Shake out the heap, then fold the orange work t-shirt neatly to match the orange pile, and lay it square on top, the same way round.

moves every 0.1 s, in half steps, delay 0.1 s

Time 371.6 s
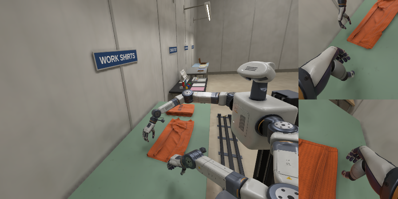C519 R481675494501600503422503437045t515517624i521576625m504577625r488577621l472578609e572603534 L522669408495599513552513416042t515482624i521425625m504425626r487424621l472422609e579611312

R498502476502490498500 L506510538502528502500
R498502476502490498500 L504508538502528500500
R498504478502492498500 L504510538500528500500
R498504478504492496500 L504510538500528500500
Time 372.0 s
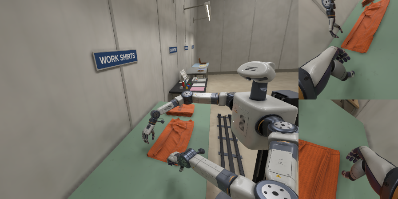C519 R480676489503600504427505432045t515517624i521576625m504577625r488577621l472578609e570605530 L523671416497599514534514407042t515482624i521425625m504425626r487424621l472422609e574613318

R500502476504490496500 L506510538502528502500
R498502476502490498500 L504508538502528502500e475510530
R498502476502492498500 L504510538502528500500
R498504478502492498500 L504510538502528500500
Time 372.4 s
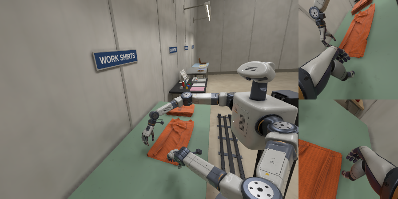C519 R480676485504600506431508428045t515517624i521576625m504577625r488577621l472578609e567606526 L524673423499599516517516403042t515482624i521425625m504425626r487424621l472422609e568616324

R498504476502492498500 L504512538502528500500
R498504478502492498500 L504510538502528502500
R500502476502490496500 L506510538500528502500
R498502478502490498500 L504508538500528502500
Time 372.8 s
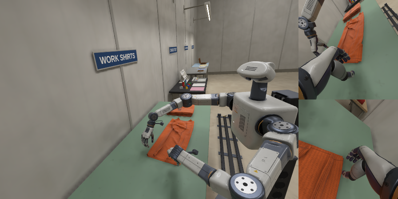C519 R480677480506600508435510424045t515517624i521576625m504577625r488577621l472578609e565607521 L525675431502599517498517401042t515482624i521425625m504425626r487424621l472422609e564620332

R498502476502490498500 L504510540502528500500
R498504478502492498500 L504510538502526500500
R498504480502494498500 L503508530500522502500
R499502486502496498500 L502504522500516502500
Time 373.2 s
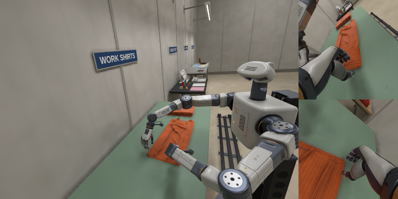C519 R480677476507599510440512421045t515517624i521576625m504577625r488577621l472578609e564609516 L526677438504598517479517404042t515482624i521425625m504425626r487424621l472422609e559624341

L503502512500508500500
hold
R500500500
hold
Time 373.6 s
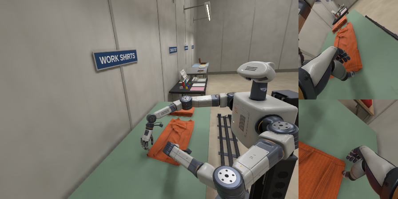C519 R479678475508599510442513420045t515517624i521576625m504577625r488577621l472578609e563609514 L526677440505599516473517405042t515482624i521425625m504425626r487424621l472422609e559625343

hold
R500506498e497494494 L498506502
R500514496e495502490 L498514504
R497524492 L499524506
R499532490 L499532508
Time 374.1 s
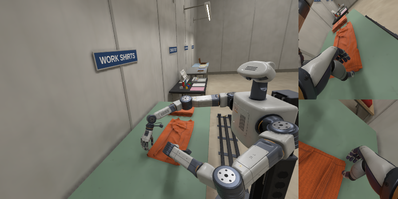C519 R479680474508599510442513420045t515517624i521576625m504577625r488577621l472578609e563610513 L526680441505599516474517405042t515482624i521425625m504425626r487424621l472422609e559626344

R497532488 L497534510e497512514
R497532490 L499534510e497512514
R499534488 L499532510e499514514
R499532490 L499532508e499514514
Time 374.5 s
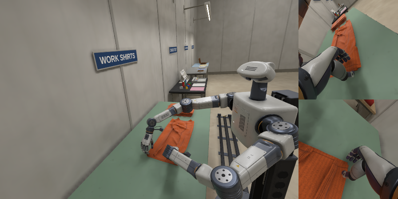C519 R479687472508599510442513420045t515517624i521576625m504577625r488577621l472578609e562614509 L525687443505599516474517405042t515482624i521425625m504425626r487424621l472422609e558629347

R499526492 L499526506
R500522496 L500522504
R500516500 L500518502
R500516500 L500516500
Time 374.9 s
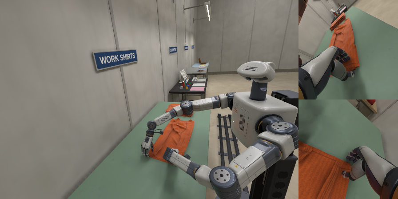C519 R479692471508599510442513420045t515517624i521576625m504577625r488577621l472578609e562618506 L525692444505599516474517405042t515482624i521425625m504425626r487424621l472422609e558631349

R500514500 L500514500
R500514498 L500514500
R500512498 L500512500
R500510500 L500508502
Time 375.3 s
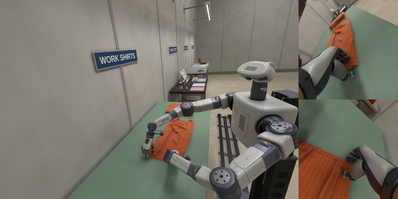C519 R479695470508599510442513420045t515517624i521576625m504577625r488577621l472578609e562620505 L525694444505599516474517405042t515482624i521425625m504425626r487424621l472422609e559633350

hold
hold
L500506500
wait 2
Rt500506500i500496500m500495500r500495500l500494500 L500506502t500495500i500504500m500506500r500505500l500505500
R500502504 L502506504
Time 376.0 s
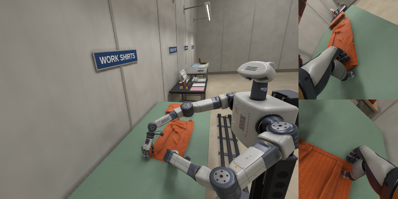C519 R479695471508599510441513420043t515518624i521576625m504576625r488576621l472577609e562620504 L525694444505599516474517405041t515482624i521425625m504426626r487425621l472423609e559632350

Ri500496500m500495500r500495500l500495500 Li500504500m500506500r500505500l500505500
R503502506t500504500i500496500m500495500r500495500l500495500 L503506506t500496500i500504500m500506500r500504500l500505500
Rt500504500i500496500m500495500r500495500l500495500 L503506506t500496500i501504500m500506500r500504500l500505500
R502502504i500496500m500495500r500495500l500495500 L503506506t500496500i501504500m500506499r500504500l500505500
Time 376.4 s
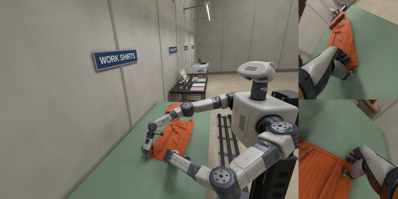C519 R479695471508599510441513420030t515524624i521571625m504569625r488569621l472570609e563620506 L525694445505599516474517405029t515477624i521431625m504434626r487431621l472430609e559633350

R502502502t500504500i500496500m500495500r500495500l500495500 L502506504t500496500i500504500m500506499r500504500l500505500
R500502504t500504500i500496500m500495500r500495500l500495500 L502506504t500496500i500504500m500505500r500504500l500505500
R500502504t500504500i500496500m500495500r500495500l501495500 L503506506t500496500i500504500m500504500r500504500l500505500
R502502504t500505500i500496500m500495500r500495500l501495500 Lt500495500i500504500m500504500r500504500l500505500
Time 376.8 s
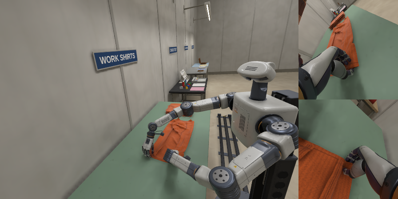C519 R480695472508599510442513420021t515529624i521566625m504563625r488562622l472563609e563620507 L526695446505599516474517405020t515473624i521436625m504441625r487436621l472436609e558633351

R502502504i500496500m500495500r500495500l500495500 L502504504t500495500i500504500m500505500r500504500l500505500
R502502504t500505500i500496500m500495500r500495500l500495500 L502504504t499495500i500504500m500505500r500505500l501506500
R502502504t500505500i500496500m500495500r500495500l500495500 L503504506t499495500i500504500m500505500r500505500l501506500
R502502504t500506500i500496500m500495500r500495500l500495500 Lt500495500i500504500m500505500r500505500l500506500
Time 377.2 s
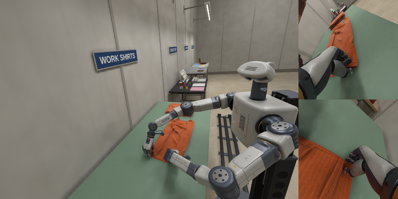C519 R480695473508599510441513420013t515532625i521562625m504558626r488557622l472558609e563619509 L526695447505599516474517405011t515468624i521440625m504445625r487441621l472442609e558633351

R500502504t500506500i500496500m500494500r500495500l500495500 L502504504t500495500i500505500m500505500r500505500l500505500
R500502504t500507499i500495500m500494499r500495500l500495500 Lt500494500i500505500m500506500r500505500l500505500
Rt500508499i500495500m500493499r500495500l500495500 L500504502t500494500i500505500r500505500l500504500
Rt499508499i500494500m500494499r500495500 Lt500492499i500506500m500502499r500505500
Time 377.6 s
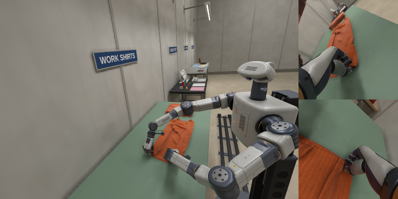C519 R481695473508599510441513420003t516537625i521557626m504552626r487550622l472551609e563619509 L526695447505598517474517405003t515466626i521445626m504450627r487448622l472450610e558633352

R500504500t499503499i500494499 Lt500496499i500506500r500505500
Ri500492499 Li500508498
Ri500492499 Lt501483495i499509497m501506498
Rt500504499i500493498 Lt503470489i498514494m501510496
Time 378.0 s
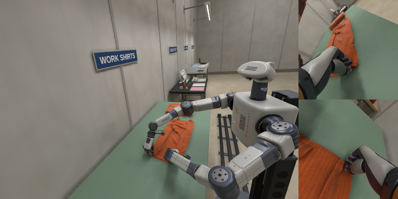C519 R481695473508599510442513420002t515535626i521552626m503550626r487547622l472549609e563619509 L526695447505598517474517405001t515465626i522448626m504449626r487453622l472451609e558633352

Rt501517495i499493497m501494497 Lt505461482i497518491m501512494
Rt503529489i498488495m501491496 Lm501513493
Rt504538482i498483492m502489494 Li497519491
hold
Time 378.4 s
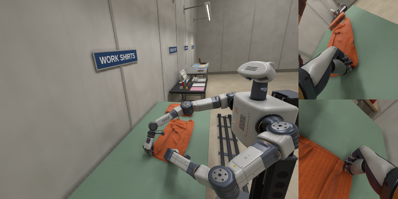C519 R481695473508599510441513420000t515537625i521552626m503550627r487547622l472549609e563619510 L526695447505598517474517405000t515463625i523448626m503449627r487453622l472451609e558633352

Ri499482491m501488493
hold
hold
hold
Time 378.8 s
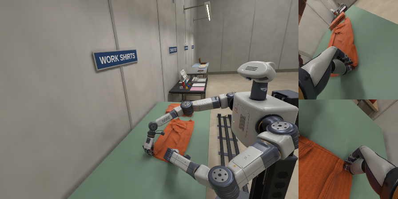C519 R481695473508599510441513420000t516539625i522552626m503548626r487547622l472549609e563619510 L526695447505598517474517405000t515463625i523448626m503449627r487453622l472451609e558633352

R500498500m503491495 L500502500
R500492500498500502500 L500496500498500500500
R500484502496500502500 L502488500496500500500
R500478504494500503500m498489494 L502478502494500501500
